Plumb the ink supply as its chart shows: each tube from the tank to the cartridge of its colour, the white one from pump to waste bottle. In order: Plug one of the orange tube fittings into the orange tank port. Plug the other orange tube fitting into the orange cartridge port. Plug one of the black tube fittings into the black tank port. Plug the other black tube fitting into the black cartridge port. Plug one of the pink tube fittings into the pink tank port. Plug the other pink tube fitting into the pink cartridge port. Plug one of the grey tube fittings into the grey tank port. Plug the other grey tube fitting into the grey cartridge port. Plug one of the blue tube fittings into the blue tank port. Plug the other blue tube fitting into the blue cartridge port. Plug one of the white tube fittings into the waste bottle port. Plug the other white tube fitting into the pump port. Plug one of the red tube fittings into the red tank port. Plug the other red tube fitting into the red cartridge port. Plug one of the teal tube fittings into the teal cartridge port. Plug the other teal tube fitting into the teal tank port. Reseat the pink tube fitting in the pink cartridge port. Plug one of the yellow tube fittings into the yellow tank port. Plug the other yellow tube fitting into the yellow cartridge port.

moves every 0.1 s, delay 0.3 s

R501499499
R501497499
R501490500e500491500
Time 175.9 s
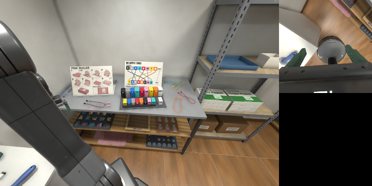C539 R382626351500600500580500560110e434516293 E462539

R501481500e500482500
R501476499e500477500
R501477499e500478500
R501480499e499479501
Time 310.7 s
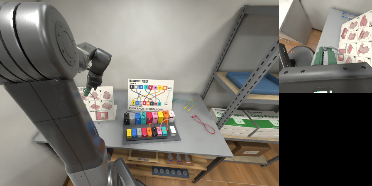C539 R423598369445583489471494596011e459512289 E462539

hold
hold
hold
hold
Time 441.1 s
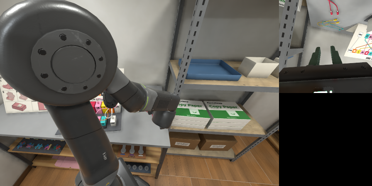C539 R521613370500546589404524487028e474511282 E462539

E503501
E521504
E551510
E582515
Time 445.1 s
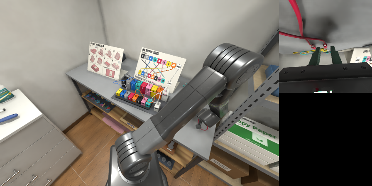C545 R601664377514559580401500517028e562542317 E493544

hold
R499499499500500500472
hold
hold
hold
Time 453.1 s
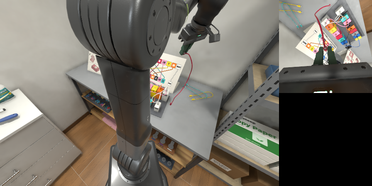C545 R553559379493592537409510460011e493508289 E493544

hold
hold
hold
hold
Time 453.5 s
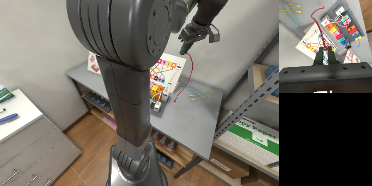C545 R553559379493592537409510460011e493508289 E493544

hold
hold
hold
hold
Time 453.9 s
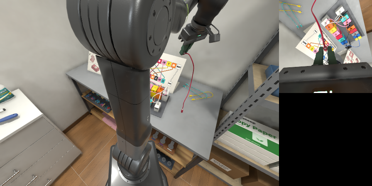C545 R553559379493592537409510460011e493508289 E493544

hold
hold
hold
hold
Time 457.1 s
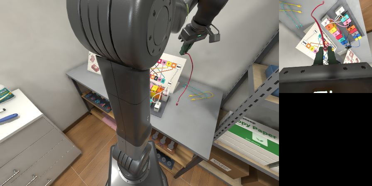C545 R553559379493592537409510460011e493508289 E493544

hold
hold
hold
hold
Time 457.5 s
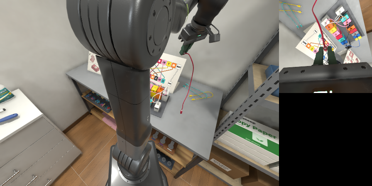C545 R553559379493592537409510460011e493508289 E493544

hold
hold
hold
hold
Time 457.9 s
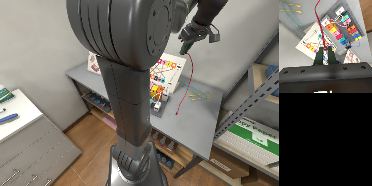C545 R553559379493592537409510460011e493508289 E493544

hold
hold
hold
hold
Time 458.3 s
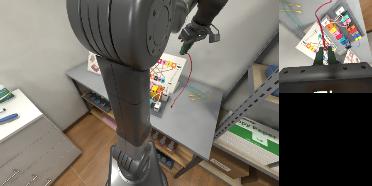C545 R553559379493592537409510460011e493508289 E493544

hold
hold
R498503504
R496507509
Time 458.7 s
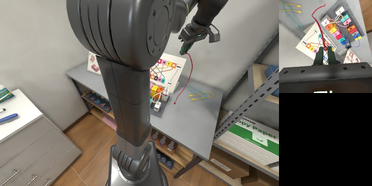C545 R553559379493592537409510460011e493508289 E493544

R493515517
R490523525
R488534531
R485542532498499500500
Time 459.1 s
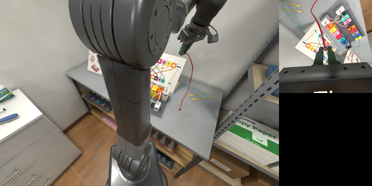C545 R552561381493593537409510460011e494508290 E493544

R480548528490497501500
R475549524483495502500
R469544524479493500500
R463538526478492497500
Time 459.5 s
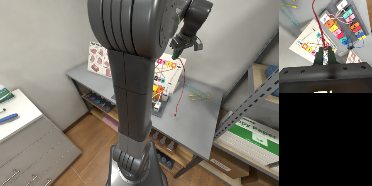C545 R548574393493593536409509459011e497509298 E493544

R460534528478492493500
R461533528478493491500
R462532528479495489500
R462532527480496486500
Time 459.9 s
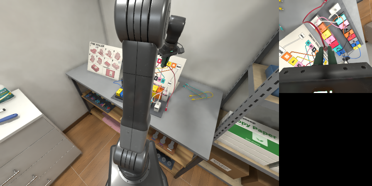C545 R535593404491599507413496450011e500514319 E493544

R462532527482496485500
R463533526484497484500
R466537524486498484500
R472539519487499485500
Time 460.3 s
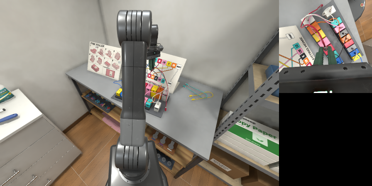C545 R517609418511595472417493444011e491530350 E493544

R487537505488501488500
R501530492490502492500
R509517487494502496500
R508507488
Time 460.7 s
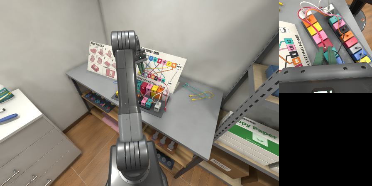C545 R505625427532582453418499443011e481549368 E493544

R505501492499500500500
hold
hold
hold
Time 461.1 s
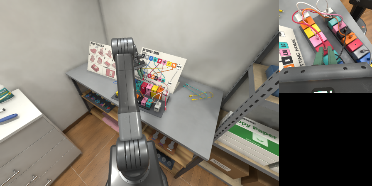C545 R507632423535577446416500445011e481551370 E493544

hold
hold
hold
R501500498
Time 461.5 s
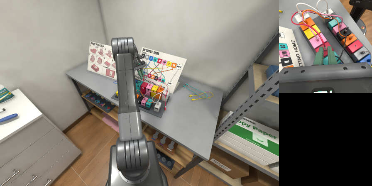C545 R508632423535576446416499445011e481551370 E493544

hold
hold
hold
R502504499
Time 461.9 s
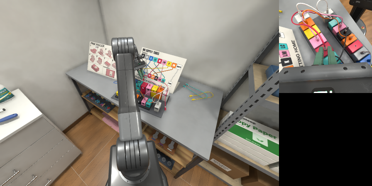C545 R508632423535576446417499445011e481551370 E493544

R504510498500500499500
R505514498
R505513498
R503507498
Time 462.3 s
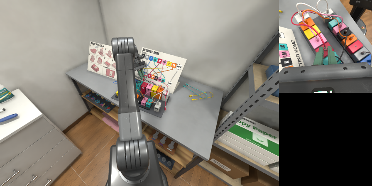C545 R508633422535576446416499445011e481551370 E493544

hold
R500499499
hold
hold
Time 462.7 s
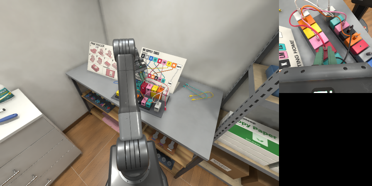C545 R510638422536576445416500445011e482553371 E493544

hold
R499502499
R499505499
R500507499
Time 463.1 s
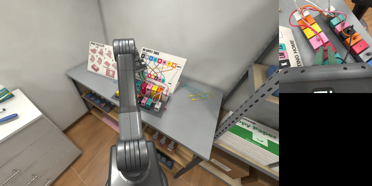C545 R510638422536576445416500445011e482553371 E493544

R500507499
R500508499
R500510499
R500511499
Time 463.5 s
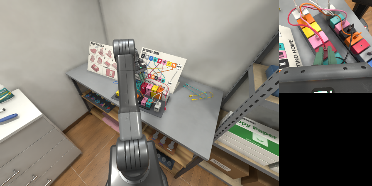C545 R510640422536576445417500445011e482554372 E493544

R500511499
hold
hold
R500503499
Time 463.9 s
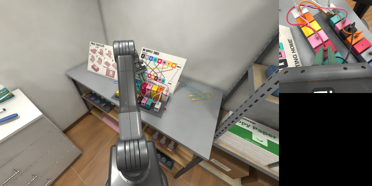C545 R510642422536575445417500445011e482555374 E493544

R500499499
R500498498
hold
hold
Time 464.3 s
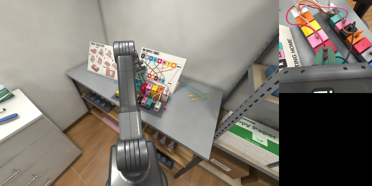C545 R510642422536575445416500445011e481556374 E493544

R500498499500500500510
hold
hold
hold
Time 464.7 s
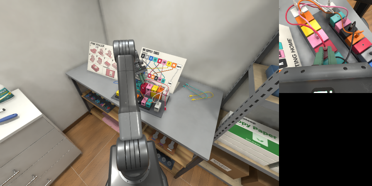C545 R510642422536576446417500445011e482554372 E493544

R499497501
R497492503
R496481505501498502507
R495468506503494506500
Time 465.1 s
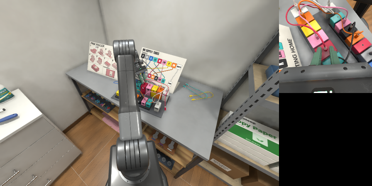C545 R510642422536576446417500445021e482554373 E493544

R498454504505486513500
R503443499505478520500
R508438493505471523500
R511438488506465524500
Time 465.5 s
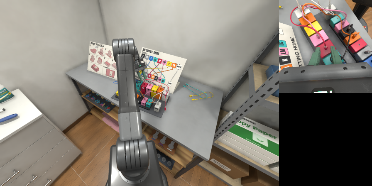C545 R508634424535578448419498442028e481551370 E493544

R516443482506461523500
R523449475505459522500
R530460467505457520500
R536471460505455518500
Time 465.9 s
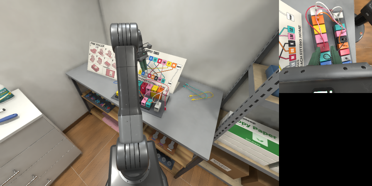C545 R511610422525592468452483414028e486532352 E493544

R540483455505454515500
R542493454505454513500
R542504455506455511500
R541516456506455510500
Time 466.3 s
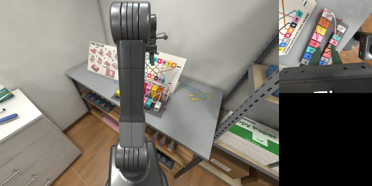C545 R523592409510599487518486403028e494517329 E493544

R536529460505455509500
R530543466505456509500
R523554475505456510500
R516561482504457511500
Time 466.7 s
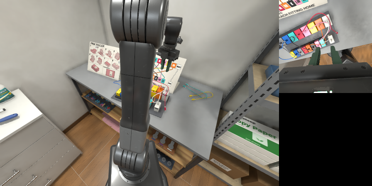C545 R542595388494600500581504441028e501512311 E493544

R511564487504460510500
R509565489505464510500
R506560491505471510500
R504551493503478509500
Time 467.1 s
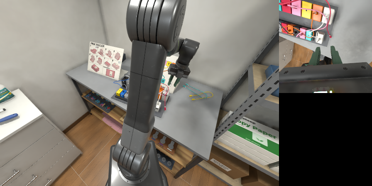C545 R551619378479598498598521500028e512516320 E493544

R501539494501486506500
R498525496500493503500
R497513498
hold
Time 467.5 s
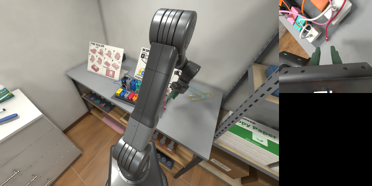C545 R554641375467594494587532536028e522523331 E493544

hold
R500499499
hold
R499501499
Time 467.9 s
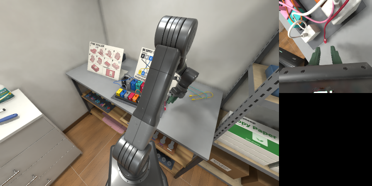C545 R553649374465593492584535541028e525527335 E493544

R497505499
R494512498
R491520498
R489525498499500499500
R488527497
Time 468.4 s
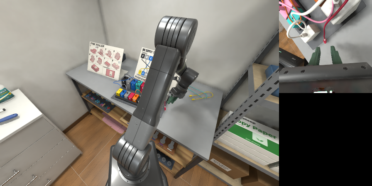C545 R553650374465593492584535541028e525527336 E493544

R490523497
R493516498
R496508499
hold
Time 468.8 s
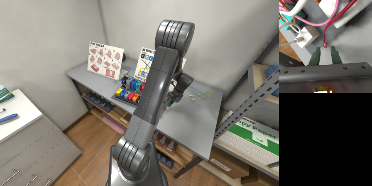C545 R549660373466594491584535541028e526531341 E493544

R499499499500500500500
R499499499500500500472
hold
hold
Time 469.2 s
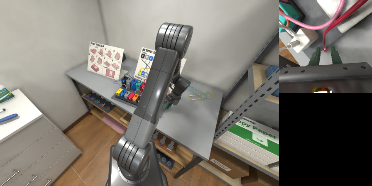C545 R547664373466594491584535541028e527533343 E493544

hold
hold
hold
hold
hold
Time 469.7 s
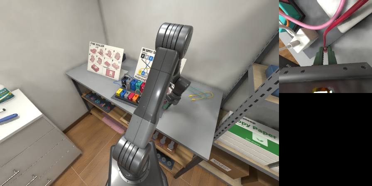C545 R547664373466594491584535541011e527533343 E493544

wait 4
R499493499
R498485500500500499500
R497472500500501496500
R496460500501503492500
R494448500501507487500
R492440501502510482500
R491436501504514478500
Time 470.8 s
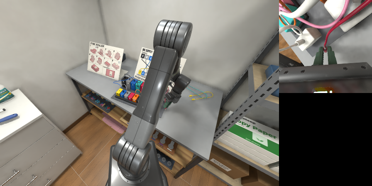C545 R546658373468594491585533540011e523529340 E493544

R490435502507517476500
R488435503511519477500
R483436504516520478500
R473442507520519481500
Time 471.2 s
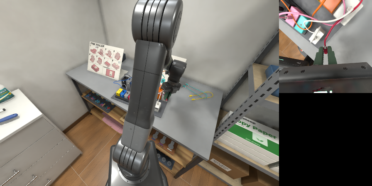C545 R544634374492600497596509528010e506515320 E493544

R462450511522517484500
R451465516523513488500
R442478519524510492500
R437491521524508496500
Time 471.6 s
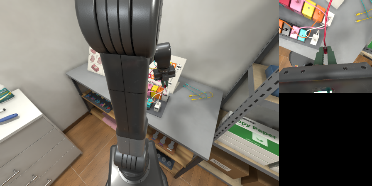C545 R537607376526595515597474498010e492508292 E493544

R436499521524507500500
R436506521523505504500
R438514520521504507500
R445529518517505508500
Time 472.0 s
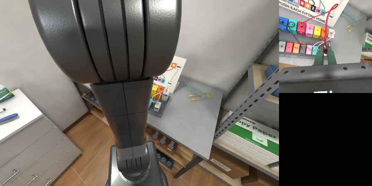C545 R514596384544581540589466471010e492508280 E493544

R455544515513506508500
R471558511508508508500
R485566506504510508500
R497569503501511507500
